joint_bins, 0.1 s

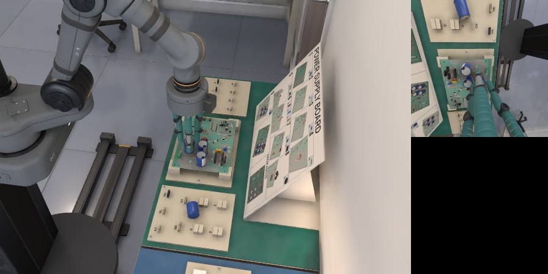R joints -32 30 14 119 -14 55 35, 490 97 888, -1 1 -100, -74 -67 0, 35. Torso joints 670. Base. Camera 656 -700 1775, -10 67 -73, 99 15 0

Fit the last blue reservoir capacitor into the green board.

136 129 129 127 128 128 117 89 128 128 128 128
